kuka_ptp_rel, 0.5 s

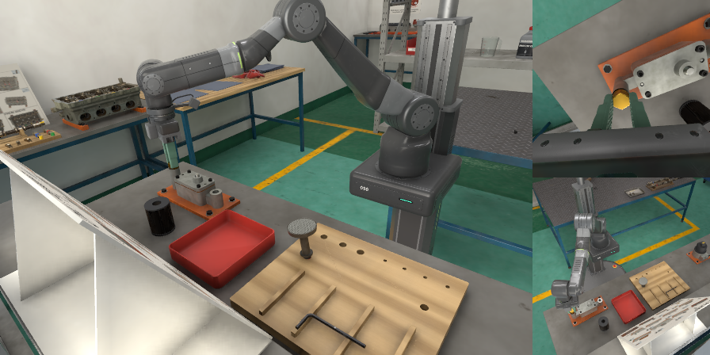R joints 33 57 41 0 82 166, 596 -432 92, 0 0 -100, 33 94 0, 23. Torso joints 441. Base. Camera 1056 330 465, -65 -60 -46, -65 76 -7

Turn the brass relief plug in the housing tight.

PTP_REL {A1 0.11, A2 -0.01, A3 -0.17, A4 0.08, A5 0.28, A6 -24.10}
GRIP(33.0)
